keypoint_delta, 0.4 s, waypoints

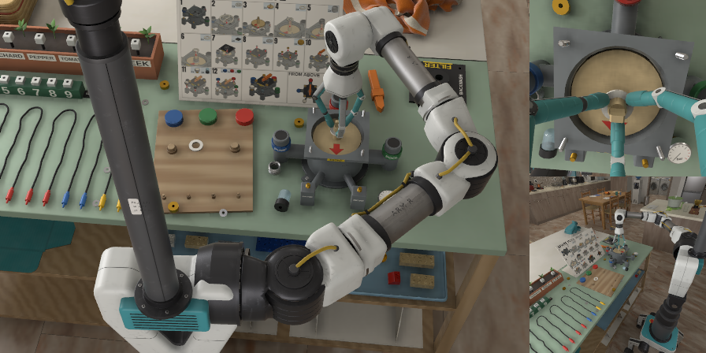R 143 1274 1032, 0 100 1, 87 0 -50, 22, tips 0 -17 198, 15 8 199, -16 9 199. Base. Camera 1411, -2 82 57, 100 2 0

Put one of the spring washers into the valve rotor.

R500511500513501492487501507t500506498i491495497m508495497 B500500500
